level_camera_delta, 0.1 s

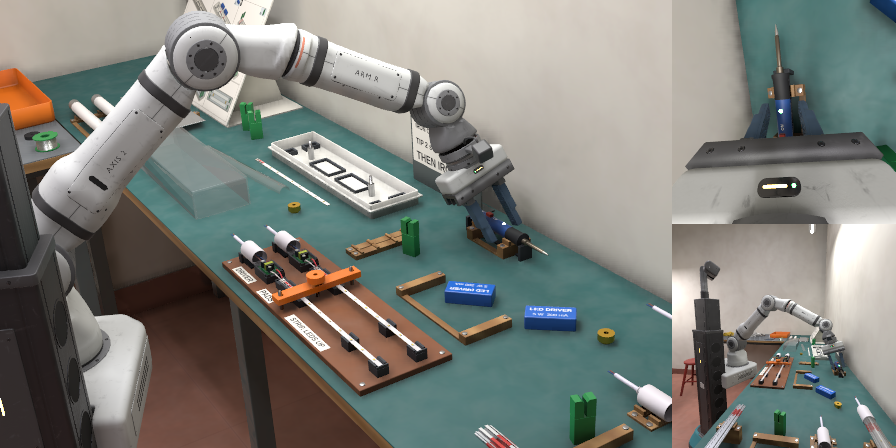R 206 724 1448, 41 90 -16, -84 31 -46, 41. Base. Camera 761, -4 43 90, 100 8 0

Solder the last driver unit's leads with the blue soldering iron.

R500499500500500500461 B500500500
